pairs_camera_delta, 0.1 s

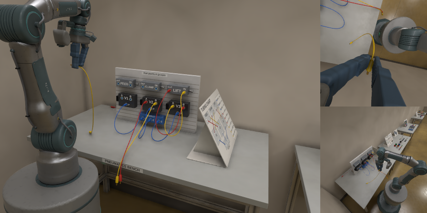R -379 -184 1068, -15 96 26, -40 18 -90, 11. Base. Camera 593, 3 -95 -31

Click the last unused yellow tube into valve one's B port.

position x=+29 y=-4 z=+11 rotation rx=+0.5 ry=+12.9 rz=+3.2 grip=-3 | base forward=+0 left=+0 turn_left=+0.0
